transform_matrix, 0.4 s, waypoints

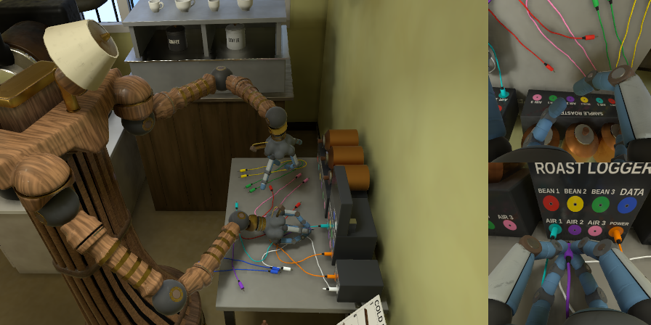R 766 235 67, 88 36 -31, 5 -72 -69, 8, tips 0 -18 178, 15 0 179, 1 10 178, -11 1 179. L 617 434 212, 6 16 -98, -95 32 -1, 23, tips 0 21 163, 147 0 157, 0 -21 163, -146 0 157. Base. Camera 921 -841 1328, -27 72 -64, 95 32 -5
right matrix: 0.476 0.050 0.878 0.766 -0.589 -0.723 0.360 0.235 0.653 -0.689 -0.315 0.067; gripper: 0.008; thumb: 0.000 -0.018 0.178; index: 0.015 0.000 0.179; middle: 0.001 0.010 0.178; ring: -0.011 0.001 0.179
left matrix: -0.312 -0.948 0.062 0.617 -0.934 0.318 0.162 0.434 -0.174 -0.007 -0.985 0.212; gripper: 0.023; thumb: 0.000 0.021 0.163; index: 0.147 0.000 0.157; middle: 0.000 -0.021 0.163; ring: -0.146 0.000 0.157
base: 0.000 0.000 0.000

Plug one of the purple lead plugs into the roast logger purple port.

right matrix: 0.435 -0.056 0.899 0.778 -0.616 -0.747 0.251 0.238 0.657 -0.662 -0.360 0.056; gripper: 0.000; thumb: 0.000 -0.005 0.170; index: -0.009 0.000 0.164; middle: 0.000 -0.010 0.165; ring: 0.013 0.000 0.164
left matrix: -0.297 -0.954 0.048 0.607 -0.943 0.301 0.144 0.450 -0.152 -0.002 -0.988 0.206; index: 0.146 0.000 0.157; middle: 0.000 -0.021 0.162; ring: -0.145 0.000 0.158
